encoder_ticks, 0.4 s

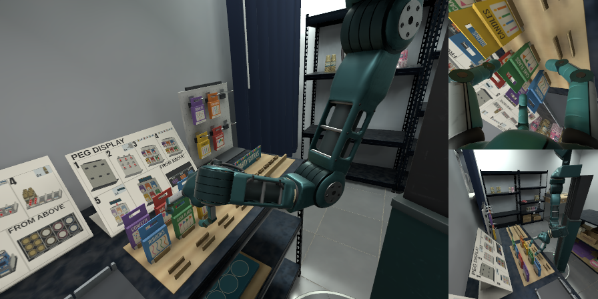R joints -90 16 99 -71 -107 -76, 254 414 106, 53 31 -79, -78 55 -31, 88, tips 0 -53 152, 45 26 153, -46 26 153. Torso joints 693. Base. Camera -236 462 462, 88 -31 -37, -37 -92 -11
1018,2233,3178,1243,835,1188,88,0,-53,152,45,26,153,-46,26,153,693,0,0,2048

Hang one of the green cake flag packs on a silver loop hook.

1037,2231,3084,1266,887,1275,85,0,-50,152,43,25,153,-44,25,153,693,0,0,2048
